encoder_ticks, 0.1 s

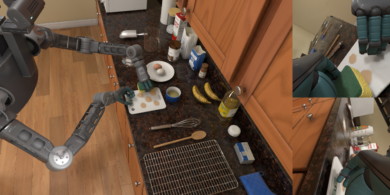R joints 55 22 -76 100 27 -41 -16, 561 102 33, 70 7 -71, 2 99 12, 30, tips 14 25 124, 22 70 126, 4 69 125, -12 70 122. L joints 45 35 -35 85 71 -66 -58, 654 186 62, 37 1 -93, -23 97 -8, 46, tips 16 -11 124, 21 -73 126, 4 -72 126, -13 -68 122. Torso joints 447. Base. Camera 634 -779 1099, 2 65 -76, 100 4 5
2675,2300,1184,3183,2351,1580,1867,30,14,25,124,22,70,126,4,69,125,-12,70,122,2564,2444,1647,3017,2860,1295,1391,46,16,-11,124,21,-73,126,4,-72,126,-13,-68,122,447,0,0,2048

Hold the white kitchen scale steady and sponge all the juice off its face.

2670,2300,1181,3176,2353,1586,1868,32,25,23,124,22,72,126,4,68,124,-12,71,122,2564,2444,1647,3016,2860,1295,1391,31,15,-18,124,21,-70,126,4,-69,124,-13,-66,122,446,0,0,2048
